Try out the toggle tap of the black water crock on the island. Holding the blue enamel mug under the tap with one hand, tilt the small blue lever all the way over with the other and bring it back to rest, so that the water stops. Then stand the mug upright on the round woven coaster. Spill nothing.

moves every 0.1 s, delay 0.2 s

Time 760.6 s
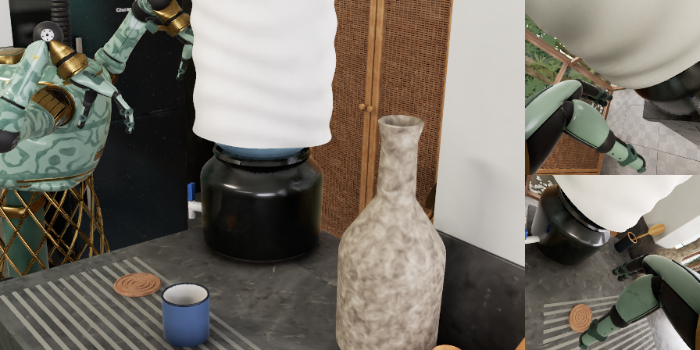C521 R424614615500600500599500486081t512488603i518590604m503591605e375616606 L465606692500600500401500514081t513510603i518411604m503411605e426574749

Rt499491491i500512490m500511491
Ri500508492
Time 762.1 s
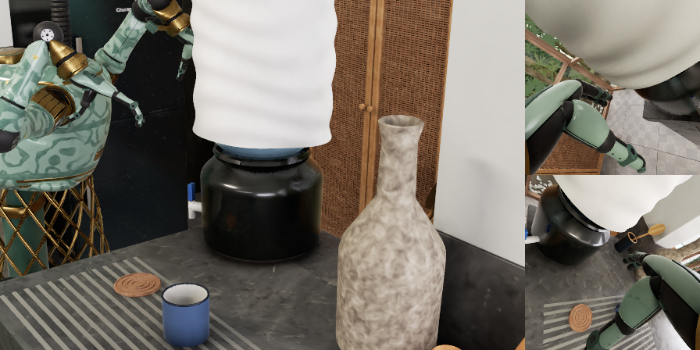C521 R424614615500600500599500487081t513469589i518611589m503611591e375616606 L465607692500600500401500513081t513510603i518411604m503411605e426574749

R512512480491497495500i500496504m500495504 L497511498496503499500t500488500i500511500m500512500
R516515476488496494500i500496504m500495504 L497513498496503499500t500488500i500511500m500512500
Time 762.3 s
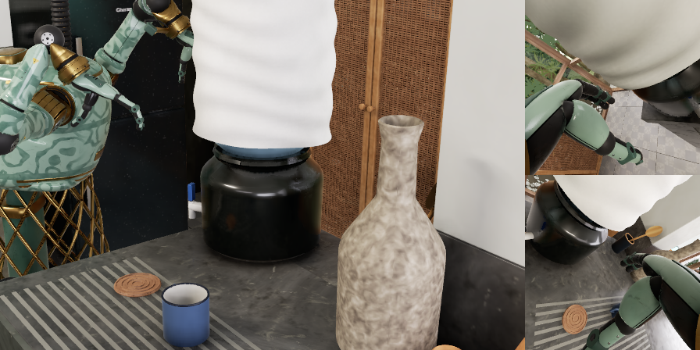C521 R426616612502600495599497488081t512472592i518606593m503607594e374617606 L465608691501600498401501515069t513501605i518421606m504419605e426575750

R519518472486494494500t500502501i500496503 L496515497495503499500t500488500i500510500m500512500
R520520469485494495500t500503502 L496517497494504499500t500489500i500510500m500511500
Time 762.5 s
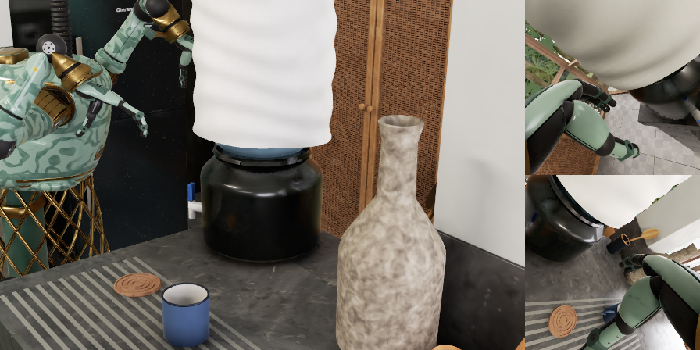C521 R430619607507599488599492491081t513474594i518604595m503604596e372619606 L464611690501600495401502517056t513495605i518427606m504426605e427575752

R521520467484494495500t500504502 L496518496494504499500t500496500i500502500m500501500
R522520467483493496500t500501500i500498500m500499500 L495520496494504498500i500503500m500503500
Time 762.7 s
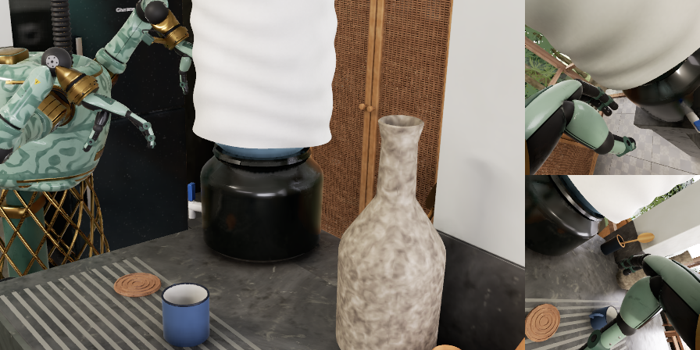C521 R435623600512597479599488497081t513474594i518601597m503602598e371622606 L464614689502600491402504519042t513488605i518434606m504433605e428576753

R522520467483492497500t500503502i500496502m500497501 L495522495493505498500i500502500m500501500
R522520467483492498500t500501501i500500499m500500501 L495522494492505499500t500495499i500506499m500504499
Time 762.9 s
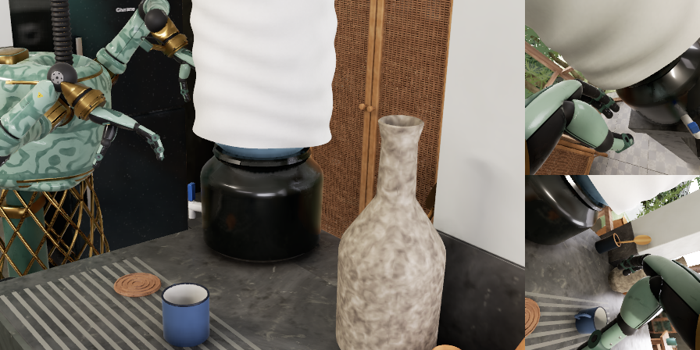C521 R442628590517592466599484506081t513477596i518600598m503601598e369624607 L463620687504599486403507523037t513485605i518436606m504435605e430577756

R523520467483493499500i500502499m500501500 L495523494492505499500t500497500i500502500m500503500
R523520467483493499500i500502499 L495523494493506498500t500496499i500503499
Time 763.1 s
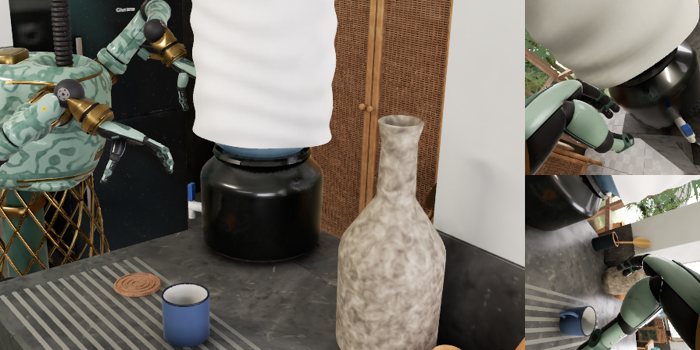C521 R446632584520589458598483512081t513477596i518598598m503600599e369625607 L463623686504598481404509525035t513485605i518438606m504437605e430577757

R522520466483493499500 L495524495493506498500t500492499i500505499m500503500
R521522465483495497500 L494524495492505498500t499500500i500499500m499500500
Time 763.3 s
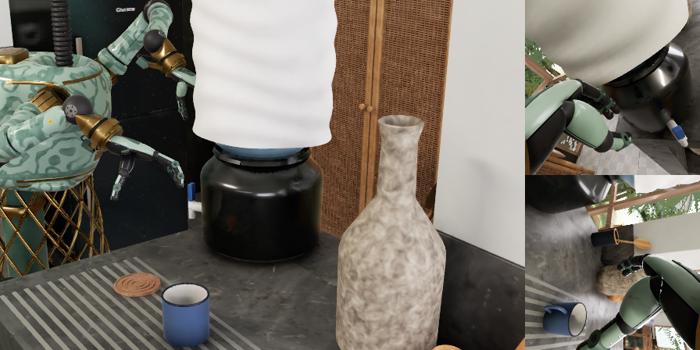C521 R451636577523583449597485519081t513479597i518600597m503601599e370624606 L462629684505597476405512529030t513482604i518440605m504439605e432579758

R521524465484496495500 L492524495492505498500t500502501m500499500
R517522470486497495500 L492521496494505499500m500499500
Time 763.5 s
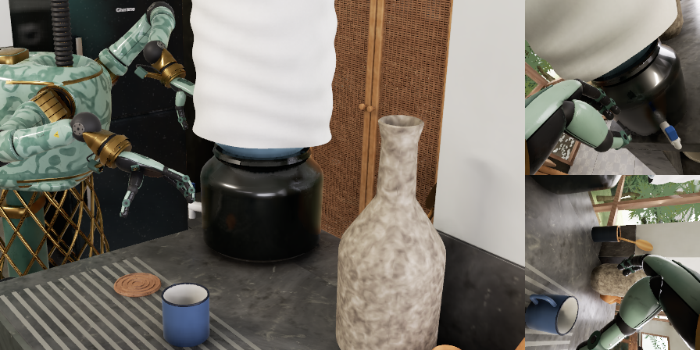C521 R457641569527576441596487526081t513478597i518600597m503601599e373622606 L461634682505595470406515532024t513479604i518443605m504440605e434581758

R510517478489499495500 L495515497495503499500t500502500
R507514485491500495500 L497510498496502499500
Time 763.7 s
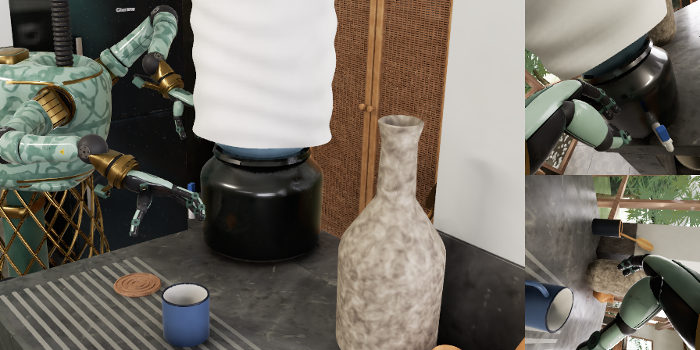C521 R462646561531568434594486530081t513478597i518600597m503601598e376621605 L459639681505593465408518535029t513481604i518440605m503439605e436583758

R506512488492500495500 L497509499497502499500
R505512490492500495500 L497510498497502499500
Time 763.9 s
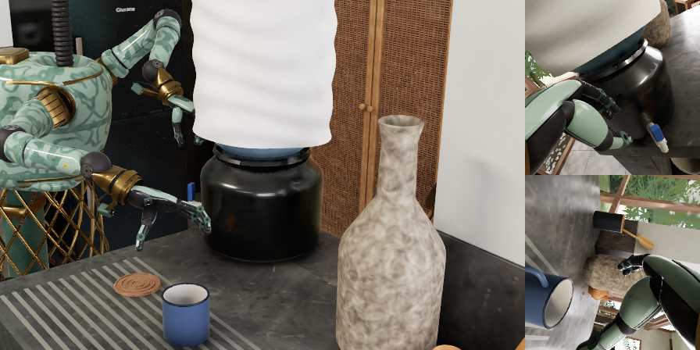C521 R464650556534562429594485532081t513478597i518600597m503601598e380620605 L459642680505592461409520536030t513482605i518439605m503439605e438585758

R504514493491502497500 L498510497497503500500
R502516496490503499500 L499510496497503500500
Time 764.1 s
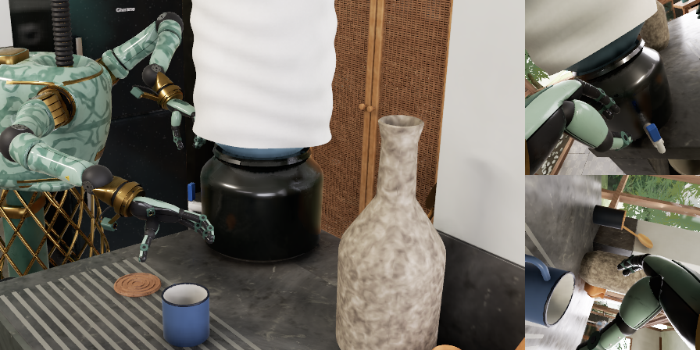C521 R466653552537556426593483533081t513478597i518600597m503601598e383620605 L458644679505591459410522537030t513482604i518439605m503439605e439587758

R503515499490502500500e509516502 L500510496497502499500e505506496
R503511504491502501500e508510501 L500509496497502499500e507512495
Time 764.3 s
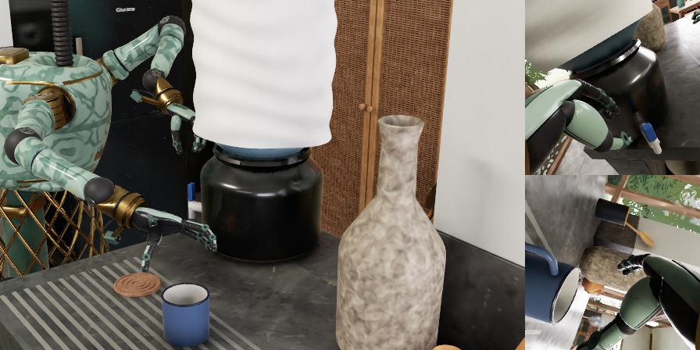C521 R467656550536550421593484532081t513478597i518600597m503601598e385621606 L458646678504590457410523538030t513482604i518439605m503439605e441590757

R499508507493504502500e506498500 L500507497
R498503507493505502500e506494500 L501507498498501500500
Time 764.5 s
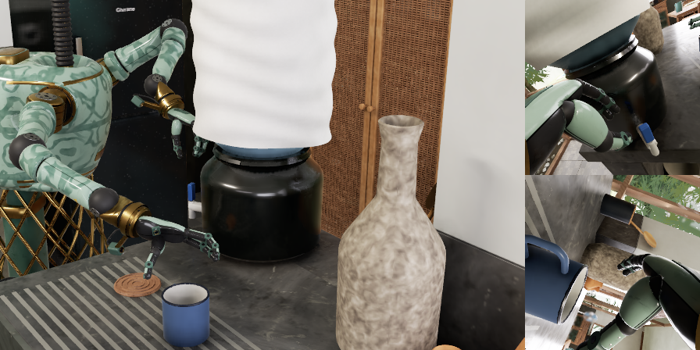C521 R468660549535544417594486532081t513478597i518600597m503601598e387624606 L459648676505589455411524539030t513482604i518439605m503439605e442591756

R498502508492504503500e506496500 L501507497498501500500
R498502509492504504500 L501508496499501500500
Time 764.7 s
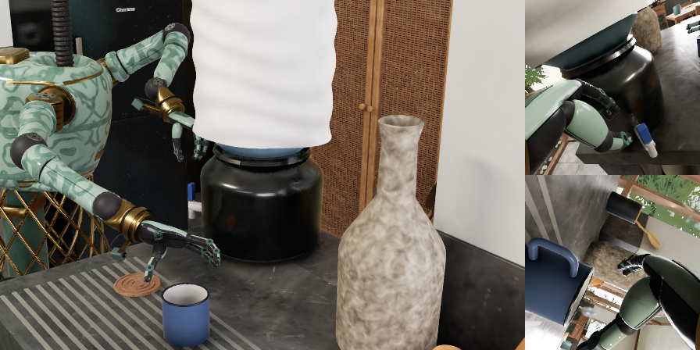C521 R468661550530539413595489529081t513478597i518600597m503601598e388623606 L459650675504588454412525540030t513482604i518439605m503439605e444595756

R498501510492505504500 L500509495499501500500
R498500509493505504500 L500509496499501500500
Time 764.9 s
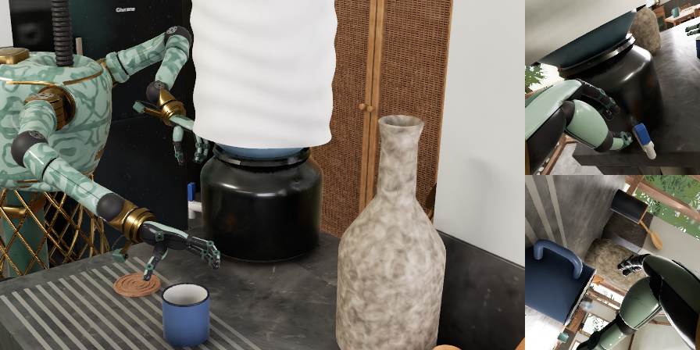C521 R468662551527534410596494526081t513478597i518600597m503601598e388623606 L460652674504588453412525540030t513482604i518439605m503439605e445597755

R498500507495504503500 L500506498
R498500505 L499503500
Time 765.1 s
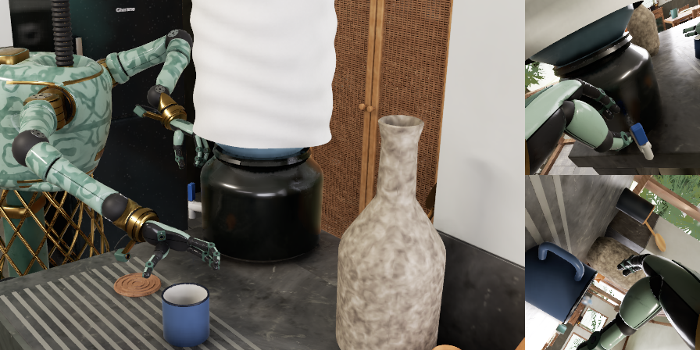C521 R467662553523530408597497523081t513478597i518600597m503601598e389622606 L460654673503588452412525541030t513482604i518439605m503439605e445598754

R498498503499500500500
R498498502
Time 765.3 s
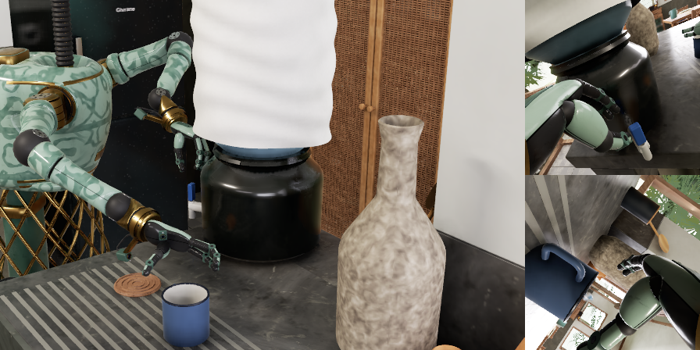C521 R467662554520528406598500521081t513478597i518600597m503601598e389622606 L460655672503588452412525541030t513482604i518439605m503439605e446599753

hold
hold
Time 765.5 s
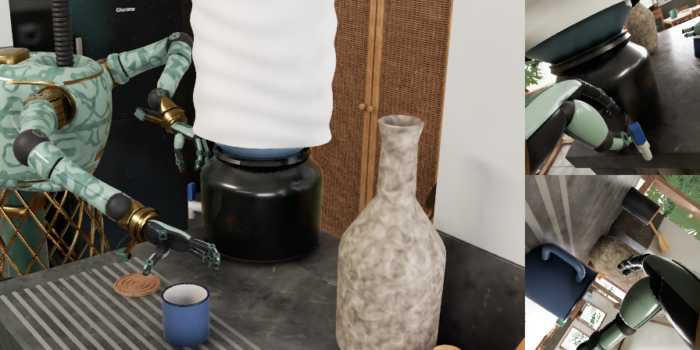C521 R467662554520527406598500521081t513478597i518600597m503601598e389622606 L460655672503588452412526541030t513482604i518439605m503439605e446599753

hold
R499498503 L499500502
R498497504 L498500503
hold
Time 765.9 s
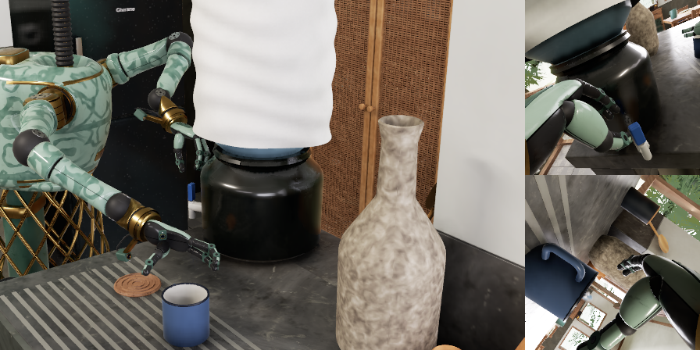C521 R467662554521528406598500521081t513478597i518600597m503601598e389622606 L460655672503588452412526541030t513482604i518439605m503439605e446599753

hold
hold
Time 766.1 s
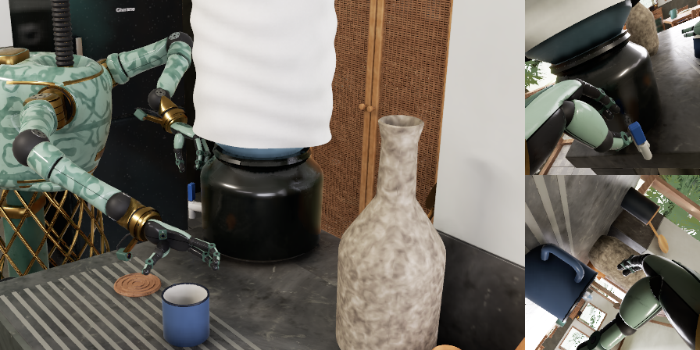C521 R467662554521528406598500521081t513478597i518600597m503601598e389622606 L460655672503588452412526541030t513482604i518439605m503439605e446599754

R500506496
R501514490t500502501i500498501m500497501
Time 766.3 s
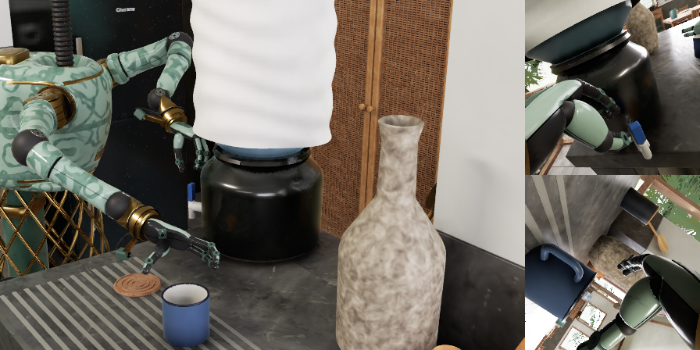C521 R467662554521528406598499521081t513478597i518600597m503601598e388622606 L460655673503588452412526541030t513482604i518439605m503439605e446599754

R502518488t500503502m500498501
R502518488t500509504i500494502m500496501
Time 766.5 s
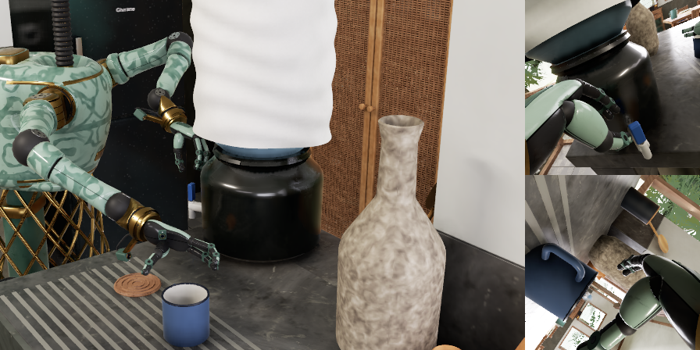C521 R467663553520527406598499521081t513478597i518600597m503601598e390623606 L460655673503588452412526541030t513482604i518439605m503439605e446599754

R501515491t500503502i500497502m500497502
R500511494t500505502i500498502m500498501
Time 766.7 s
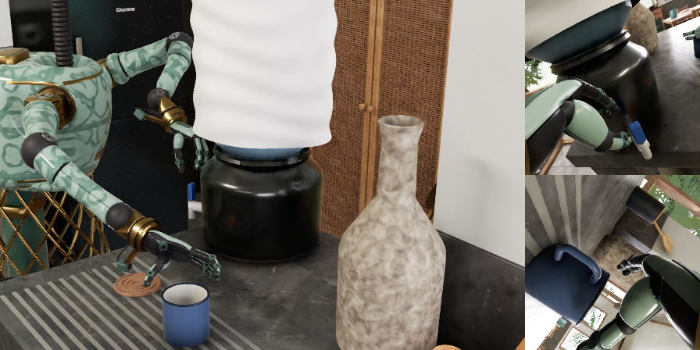C521 R468667550521527406598499521081t513479598i518599598m503599599e394625607 L460655673503588452412526541030t513482604i518439605m503439605e446599754

R499505498t501512504i500493503m500496501
Rt500499499i500500501m500499501
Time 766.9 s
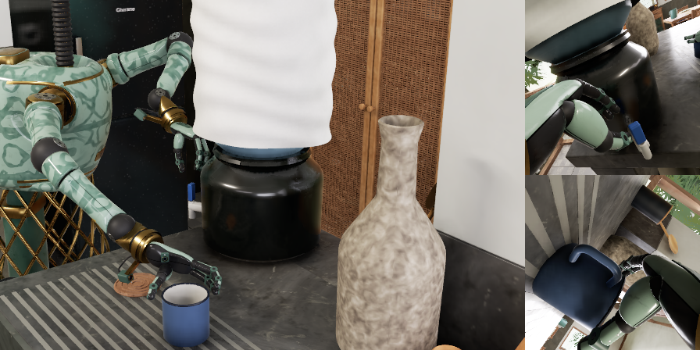C521 R469672547521527406598500521081t513484600i518596600m503597600e399629609 L460655672503588452412525541030t513482604i518439605m503439605e446599754

Rt500503501i500496501m500498501
Rt500494498i500501500m500500501
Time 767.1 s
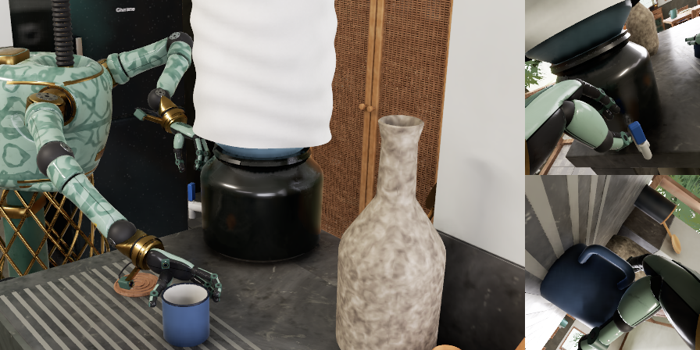C521 R469673546521528406598499521081t513489602i518593601m503595601e399629609 L460655673503588452412526541030t513482604i518439605m503439605e446599754

Rt500505503i500492504m500491504
Rt500507503i500493504m500490504
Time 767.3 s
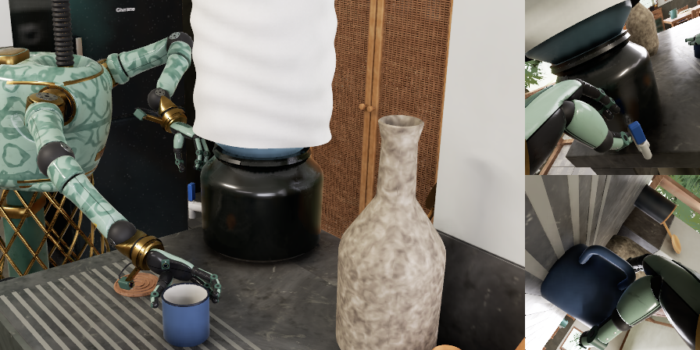C521 R469673546521528406598499521081t513488601i518594601m503595601e399629609 L460655673503588452412526541030t513482604i518439605m503439605e446599754

Rt500509503i500489503m500490503
Rt500509501i500502499m500493501
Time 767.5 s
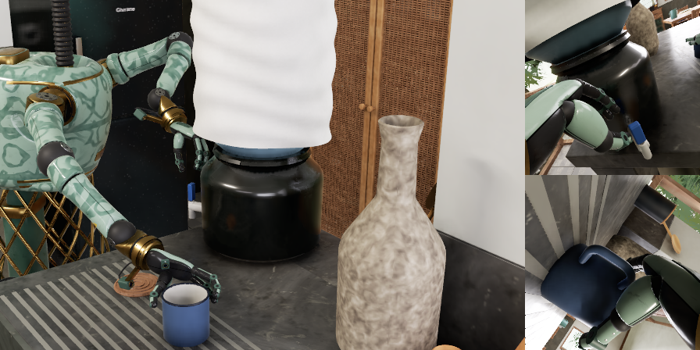C521 R469673546521528406598499521081t513487601i518592602m503594602e399629609 L460655673503588452412526541030t513482604i518439605m503439605e446599754

Rt500495498m500495500
Rm500495500
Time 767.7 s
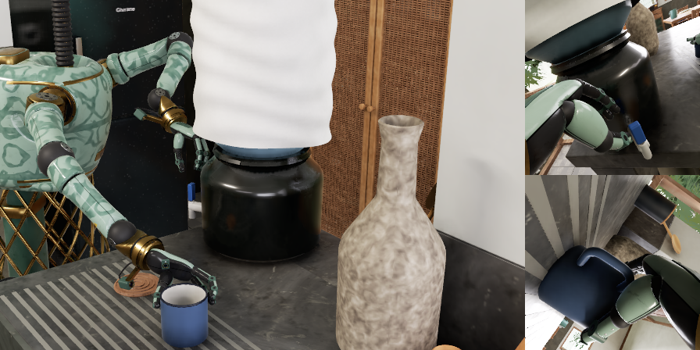C521 R469673546521528406598500521081t513492604i517586605m503586605e399629609 L460655673503588452412526541030t513482604i518439605m503439605e446599754

Rt500503501i500489503m500497501
Rt500517503i500480504m500495500
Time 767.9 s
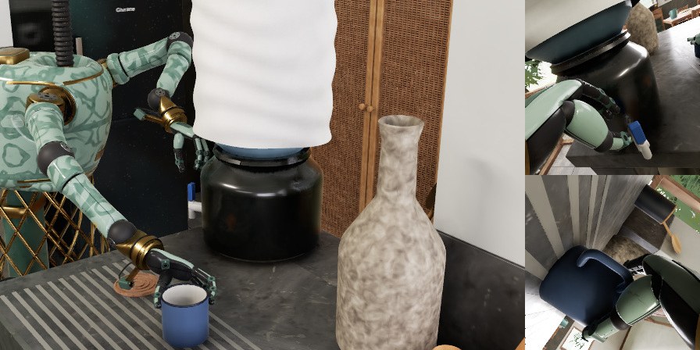C521 R469673546521528406598500521081t513492603i518590604m503583605e399629609 L460655673503588452412526541030t513482604i518439605m503439605e446599754

Rt501527503i500476503m500492500
Rm500491500
